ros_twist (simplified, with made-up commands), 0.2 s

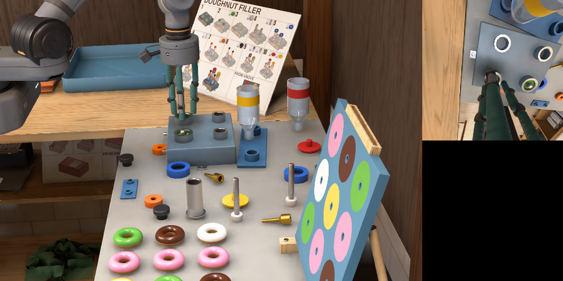R 500 220 84, 0 -1 -100, 82 -57 0, 44. Camera 553 -1496 764, 1 91 -41, 100 -3 -4

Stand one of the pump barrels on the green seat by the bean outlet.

twist: {linear: {x: 0.000, y: 0.000, z: 0.000}, angular: {x: 0.00, y: 0.00, z: 0.00}}
gripper: {position: 0.047}
